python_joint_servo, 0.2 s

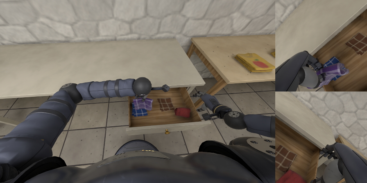R joints 36 103 -89 131 -34 -35 121, 370 -413 822, 32 -1 -95, 95 -3 32, 77, tips 15 0 125, 21 93 126, 4 92 125, -12 92 122, -28 95 107. L joints 65 10 -83 112 42 -102 89, 402 -64 860, -20 1 -98, -98 8 20, 1, tips 15 -42 122, 21 -56 125, 4 -59 124, -13 -54 122, -27 -55 109. Torso joints 653. Base. Head -5 55. Camera 122 -6 1354, 57 -5 -82, -9 -100 0
right.servo_j([0.634, 1.803, -1.556, 2.294, -0.595, -0.609, 2.107])
right.gripper.move(0.077)
right.move_thumb(0.015, 0.000, 0.125)
right.move_index(0.021, 0.093, 0.126)
right.move_middle(0.004, 0.092, 0.125)
right.move_ring(-0.012, 0.092, 0.122)
right.move_little(-0.028, 0.095, 0.107)
left.servo_j([1.136, 0.167, -1.442, 1.962, 0.732, -1.787, 1.553])
left.gripper.move(0.001)
left.move_thumb(0.015, -0.042, 0.122)
left.move_index(0.021, -0.056, 0.125)
left.move_middle(0.004, -0.059, 0.124)
left.move_ring(-0.013, -0.054, 0.122)
left.move_little(-0.027, -0.055, 0.109)
torso.move(0.653)
base.move(0.000, 0.000, 0.000)
head.move(-0.087, 0.959)

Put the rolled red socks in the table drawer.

right.servo_j([0.657, 1.856, -1.702, 2.327, -0.907, -0.699, 2.327])
right.gripper.move(0.071)
right.move_thumb(0.015, 0.003, 0.125)
right.move_index(0.021, 0.090, 0.126)
right.move_middle(0.004, 0.089, 0.125)
right.move_ring(-0.012, 0.089, 0.122)
right.move_little(-0.027, 0.091, 0.108)
left.servo_j([1.123, 0.123, -1.457, 1.921, 0.729, -1.775, 1.549])
left.gripper.move(0.000)
left.move_thumb(0.016, -0.047, 0.121)
left.move_index(0.020, -0.052, 0.123)
left.move_middle(0.004, -0.057, 0.124)
